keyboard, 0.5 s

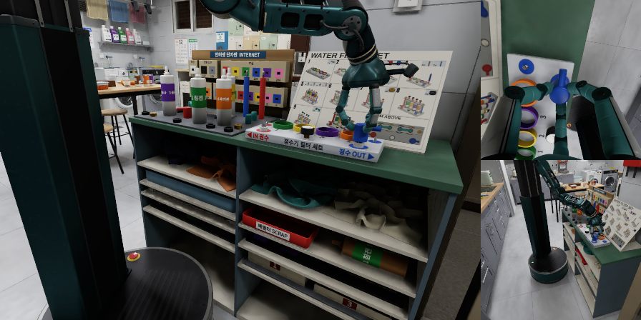R 302 139 631, 11 99 -7, -82 5 -58, 25, tips 0 -22 151, 16 10 151, -19 11 151. Base. Camera 983, 1 35 94, 100 -2 0

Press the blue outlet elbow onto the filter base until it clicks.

> f11 x2
